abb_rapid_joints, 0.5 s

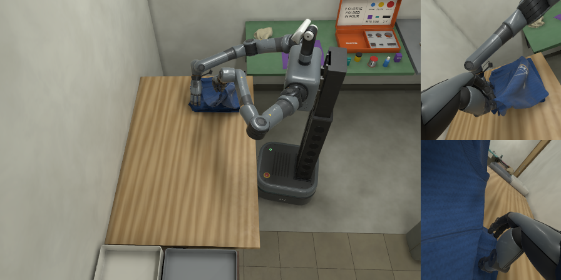R joints 67 23 -58 53 100 -67 -63, 652 -2 63, 0 0 -100, -7 100 0, 57, tips 17 10 124, 27 83 125, 6 84 125, -16 84 121. L joints 74 84 -58 136 92 -59 22, 475 99 294, -3 5 -100, -63 78 6, 0, tips 18 -46 123, 25 -62 122, 6 -55 127, -13 -54 121. Torso joints 658. Base. Camera 167 1461 1758, 16 -56 -81, -97 -22 -5
T_ROB_R: MoveAbsJ [66.8,23.3,-57.5,53.5,99.6,-67.4,-62.9], vmax, fine, tool0;
T_ROB_R: g_MoveTo 56.8;
T_ROB_R: Set_thumb [16.7,10.1,123.8];
T_ROB_R: Set_index [26.9,83.3,124.8];
T_ROB_R: Set_middle [5.6,83.6,124.6];
T_ROB_R: Set_ring [-15.9,83.8,120.7];
T_ROB_L: MoveAbsJ [74.0,83.9,-57.6,136.0,92.5,-58.9,21.6], vmax, fine, tool0;
T_ROB_L: g_MoveTo 0.0;
T_ROB_L: Set_thumb [18.3,-46.2,122.8];
T_ROB_L: Set_index [24.9,-61.8,122.5];
T_ROB_L: Set_middle [5.6,-54.9,126.8];
T_ROB_L: Set_ring [-13.2,-53.6,121.2];
Set_torso [658.5];
Set_base [0.0,0.0,0.0];

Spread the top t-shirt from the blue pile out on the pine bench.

T_ROB_R: MoveAbsJ [66.6,22.9,-57.5,52.8,99.4,-67.3,-63.4], vmax, fine, tool0;
T_ROB_R: g_MoveTo 57.4;
T_ROB_R: Set_thumb [16.9,9.5,123.8];
T_ROB_R: Set_index [26.7,83.9,124.8];
T_ROB_R: Set_middle [5.6,83.7,123.9];
T_ROB_R: Set_ring [-15.7,84.0,120.7];
T_ROB_L: MoveAbsJ [74.0,83.9,-57.6,135.9,92.5,-58.9,21.6], vmax, fine, tool0;
T_ROB_L: Set_thumb [20.6,-71.5,109.7];
T_ROB_L: Set_index [24.7,-54.5,120.0];
T_ROB_L: Set_middle [5.6,-40.7,120.0];
